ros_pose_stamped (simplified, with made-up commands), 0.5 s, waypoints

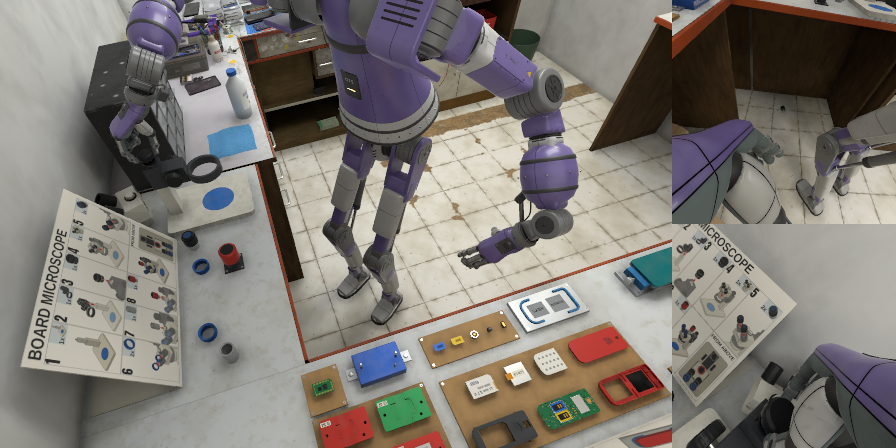R 470 -338 987, -1 0 -100, 98 -22 -1, 21, tips 16 21 124, 16 70 125, 7 45 63, -10 42 56. L -31 380 701, -40 -50 -77, -92 25 32, 96, tips 15 12 123, 21 -106 124, 4 -106 125, -13 -107 122. Base. Camera 659 579 1584, -43 -48 -77, -68 73 -8
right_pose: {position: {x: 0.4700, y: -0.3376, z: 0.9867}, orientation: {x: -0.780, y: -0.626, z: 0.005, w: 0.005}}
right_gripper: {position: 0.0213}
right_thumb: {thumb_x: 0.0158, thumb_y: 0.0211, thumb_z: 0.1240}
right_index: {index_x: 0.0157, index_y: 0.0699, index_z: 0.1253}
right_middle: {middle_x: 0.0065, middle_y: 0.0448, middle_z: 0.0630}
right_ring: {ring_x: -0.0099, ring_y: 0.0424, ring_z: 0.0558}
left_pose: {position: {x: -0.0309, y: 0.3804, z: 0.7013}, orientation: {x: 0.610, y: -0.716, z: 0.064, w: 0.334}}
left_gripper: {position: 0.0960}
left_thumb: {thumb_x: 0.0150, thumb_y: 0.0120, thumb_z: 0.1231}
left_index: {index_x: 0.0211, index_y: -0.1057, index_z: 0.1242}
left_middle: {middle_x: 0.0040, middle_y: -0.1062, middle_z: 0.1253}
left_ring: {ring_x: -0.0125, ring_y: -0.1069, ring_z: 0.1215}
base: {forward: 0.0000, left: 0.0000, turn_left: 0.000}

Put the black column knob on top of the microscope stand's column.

right_pose: {position: {x: 0.4705, y: -0.3378, z: 0.9868}, orientation: {x: -0.849, y: -0.529, z: 0.001, w: 0.004}}
right_gripper: {position: 0.0064}
right_thumb: {thumb_x: 0.0160, thumb_y: 0.0351, thumb_z: 0.1214}
right_index: {index_x: 0.0174, index_y: 0.0536, index_z: 0.1212}
right_middle: {middle_x: 0.0066, middle_y: 0.0449, middle_z: 0.0630}
right_ring: {ring_x: -0.0099, ring_y: 0.0424, ring_z: 0.0557}
left_pose: {position: {x: -0.0307, y: 0.3802, z: 0.7015}, orientation: {x: 0.610, y: -0.716, z: 0.064, w: 0.334}}
